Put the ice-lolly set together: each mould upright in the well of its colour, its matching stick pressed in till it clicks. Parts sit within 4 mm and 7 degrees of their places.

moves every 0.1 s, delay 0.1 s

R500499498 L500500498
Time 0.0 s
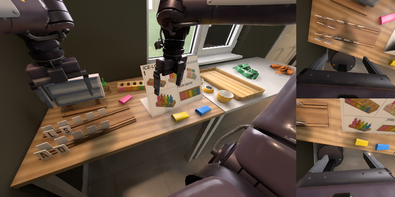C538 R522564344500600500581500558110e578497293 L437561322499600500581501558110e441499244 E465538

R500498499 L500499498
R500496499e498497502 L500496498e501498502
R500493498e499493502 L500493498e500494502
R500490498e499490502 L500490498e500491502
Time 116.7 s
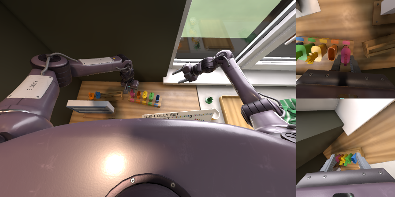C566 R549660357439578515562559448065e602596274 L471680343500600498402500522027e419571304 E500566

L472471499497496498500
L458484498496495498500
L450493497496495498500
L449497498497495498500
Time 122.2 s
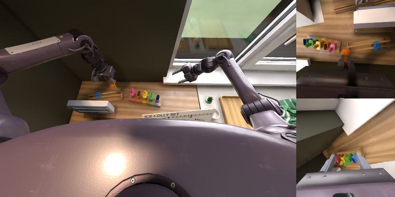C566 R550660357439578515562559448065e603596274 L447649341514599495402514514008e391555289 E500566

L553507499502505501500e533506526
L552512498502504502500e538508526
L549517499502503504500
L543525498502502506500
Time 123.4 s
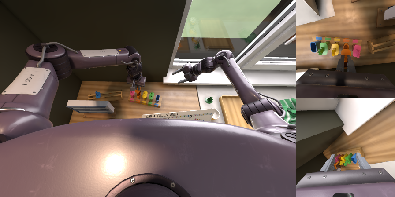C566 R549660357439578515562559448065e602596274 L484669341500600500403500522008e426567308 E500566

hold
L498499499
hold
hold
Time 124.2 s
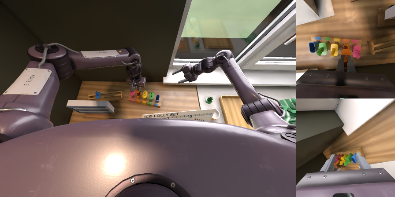C566 R549660357439578515562559448065e602596274 L483672341500600499403500522008e426567308 E500566

L499526499
L499520499
L499513499
L499508499
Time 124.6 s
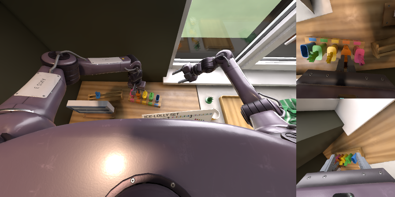C566 R549660357439578515562559448065e602596274 L483682341500600499403500522008e429573307 E500566

L499505498
L499503499
L499504499
L499505498
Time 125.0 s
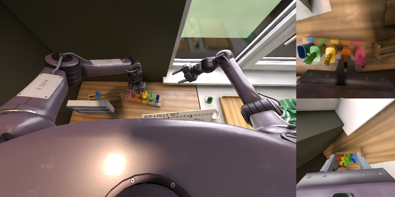C566 R549660357439578515562559448065e602596274 L483685341500600499403500522008e430575306 E500566

L499505498
L499504499
L499506499
hold
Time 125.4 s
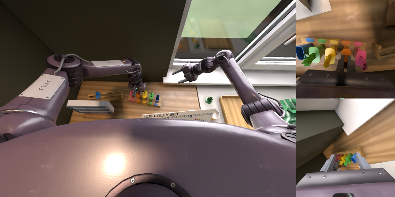C566 R549660358439578515562559448065e602596275 L483686341500600499403500522008e431576306 E500566

hold
hold
L498502499500500500519
L498500499
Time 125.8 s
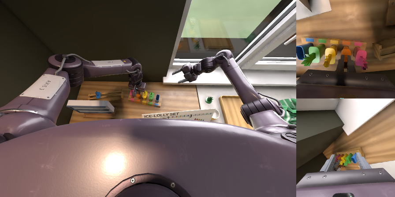C566 R549660358439578515562559448065e602596275 L483686342500600499403500522008e432576307 E500566

hold
L498498498
L498490498
L498478499
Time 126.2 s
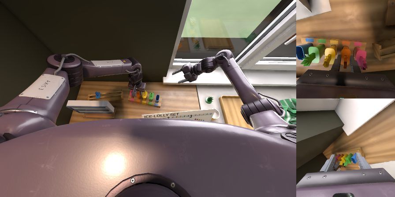C566 R549660357439578515562559448065e602596274 L483686341500600499403500522027e431576306 E500566

L496467499499498499500
L490461498498496498500
L474468498496494498500
L459480499495492498500
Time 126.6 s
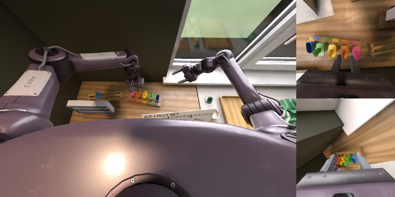C566 R549660357439578515562559448065e602596274 L480671341502600497402502518027e424569307 E500566

L451490499495492498500
L449496498496493498500
L449500498498493499500e473493487
L450502498499494500500
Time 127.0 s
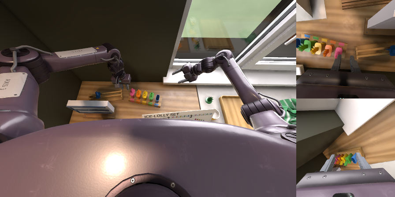C566 R550660357439578515562559448065e603596274 L459668341505600491400506507027e410566301 E500566

L450503499499495500500
L450505499499495501500
L450506499500495501500
L450507498501495501500
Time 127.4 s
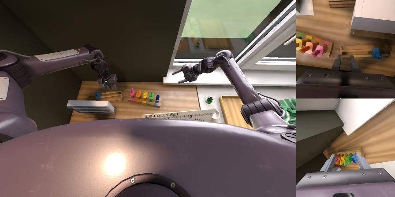C566 R550660357439578515562559448065e603596274 L437670341505599491400505498027e399564295 E500566

L450508498502495502500
L450509498502495502500
L452510499503495502500
L456511499504495503500
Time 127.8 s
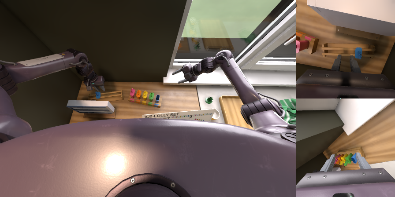C566 R550660357439578515562559448065e603596274 L415674341503600493400503491027e391563288 E500566

L467512499505496503500
L479511500504496502500
L491506499502498502500
L498501499
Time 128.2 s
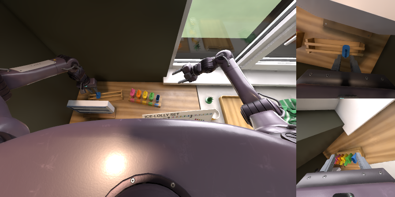C566 R550660357439578515562559448065e603596274 L402679341500600499401500484027e388565283 E500566

L501499499501500500500
hold
hold
hold
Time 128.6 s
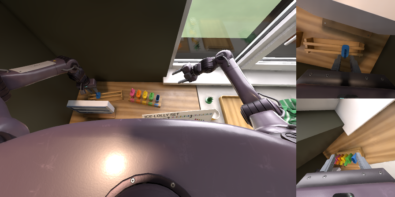C566 R550660357439578515562559448065e603596274 L402680341500600500401500485027e387565283 E500566

hold
L501499499
L502499499
hold
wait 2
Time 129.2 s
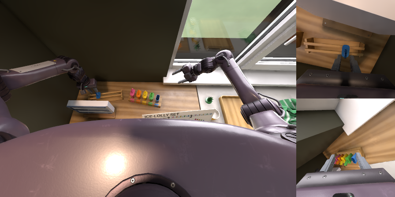C566 R550660357439578515562559448065e603596274 L403680341500600500401500485027e387565283 E500566

L500508499
L500519499
L500526499
L500526500500500501474
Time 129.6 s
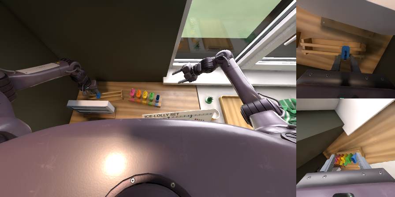C566 R550660357439578515562559448065e603596274 L403685341500600500401500485027e389567284 E500566

L500521499
L501514498
L500506498
L500501498
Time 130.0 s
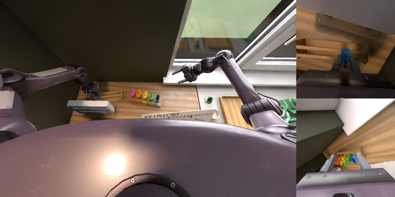C566 R550660357439578515562559448065e603596274 L403694341499600499401499484020e394573286 E500566

hold
hold
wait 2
L501489499
L501477499e493485500
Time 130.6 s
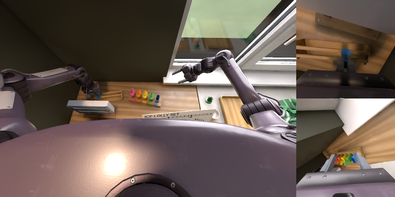C566 R550660357439578515562559448065e603596274 L403694341499600499401499484008e394573286 E500566

L501466499500501499500
L506460498499502498500
L520459498498505495500
L535464497497508493500
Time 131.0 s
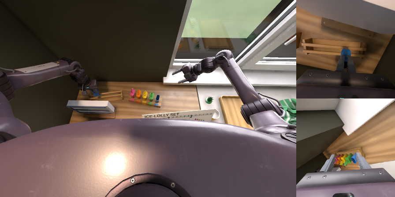C566 R550660357439578515562559448065e603596274 L404681341501600499401501486008e388565284 E500566

L544469497497508493500
L549474497498508494500
L550477497498507495500
L550479496498507495500
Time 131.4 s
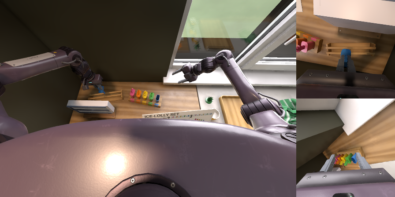C566 R550660357439578515562559448065e603596274 L421667340510599495401510498008e388560284 E500566

L551482495498506496500
L551483495499506496500e516496518
L551484496500505496500
L552486496500505497500
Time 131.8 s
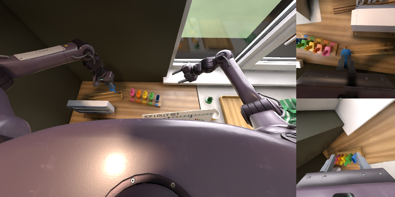C566 R550660357439578515562559448065e603596274 L444658339516598492402516507008e392558290 E500566

L552488495499505498500
L552489495500505498500
L551491495500504498500
L552493495501504499500
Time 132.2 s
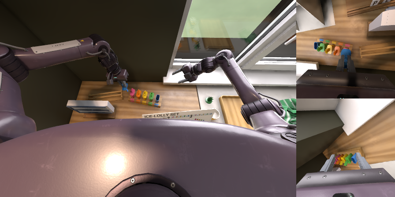C566 R550660357439578515562559448065e603596274 L466653337518598490403520514008e401559298 E500566

L552495495501504500500
L552497495502503501500
L551500495502502502500
L550503494502502503500
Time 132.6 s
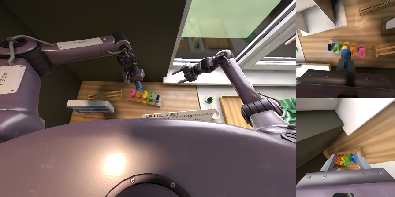C566 R549660357439578515562559448065e603596274 L489651335518598491404519520008e416561306 E500566

L548509494503502504500
L546516494504501506500
L539524495505500508500
L530530496505499508500
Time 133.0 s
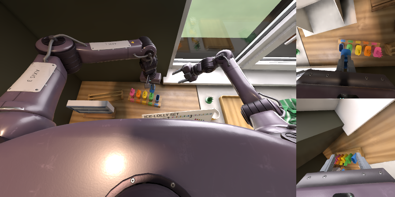C566 R549660357439578515562559448065e602596274 L511655333511599494403512523008e438564311 E500566

L517529498504499507500
L505523499503499505500
L499512499
hold
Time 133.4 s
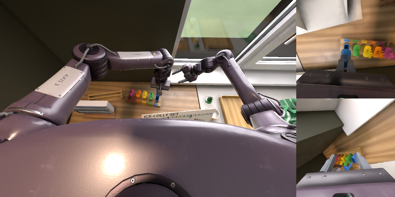C566 R549660357439578515562559448065e601596274 L519668333500600499402500522008e455569309 E500566

hold
hold
hold
hold
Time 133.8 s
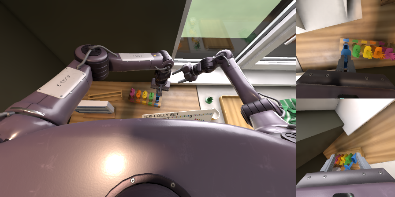C566 R549660357439578515562559448065e602596274 L520668333500600500402500522008e457569309 E500566

L498500498
L497500498
hold
hold
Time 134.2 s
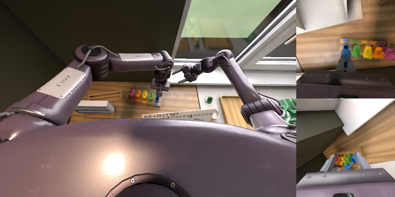C566 R549660357439578515562559448065e602596274 L519669333500600500402500522008e456570309 E500566

hold
L499510499
L498521499
L498525499
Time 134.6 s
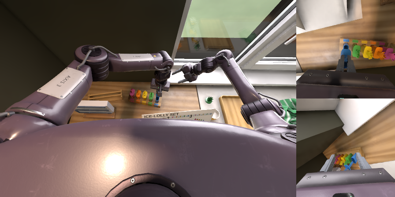C566 R549660357439578515562559448065e602596274 L520670333500600500402500522008e457570308 E500566

L499524500
L499520499
L498513498
L498507499
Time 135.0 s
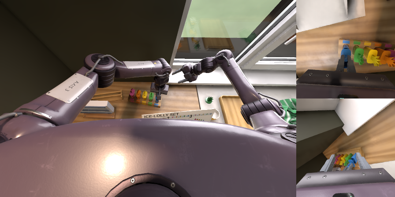C566 R549660357439578515562559448065e602596274 L519681333500600499402500522008e460576305 E500566

L499505498
L499504498
L499503499
L499504499
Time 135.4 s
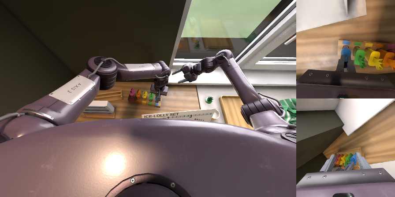C566 R549660357439578515562559448065e602596274 L519684333500600499402500522008e461578305 E500566

L499505499
L499505499
L498505498
L498505498
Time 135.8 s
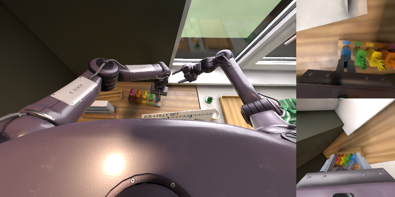C566 R549660357439578515562559448065e602596275 L520686333500600499402500522008e462579304 E500566

hold
hold
L498502499500500500519
L498500499
